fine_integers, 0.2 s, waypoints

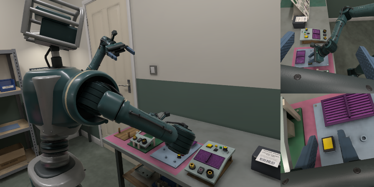R 527 -150 69, 71 1 -70, 0 -100 -1, 37. L 423 65 541, -7 -90 -43, -97 17 -19, 110. Base. Camera -222 -725 547, 67 71 -22, 71 -70 -7
52727,-15005,6869,-28933,-19,-12067,3654,42345,6524,54085,13011,-17565,10399,11000,0,0,0

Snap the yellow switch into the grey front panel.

52740,-14562,4683,-29003,-70,-12073,2854,42350,6525,54074,13012,-17564,10399,11000,-9,0,0
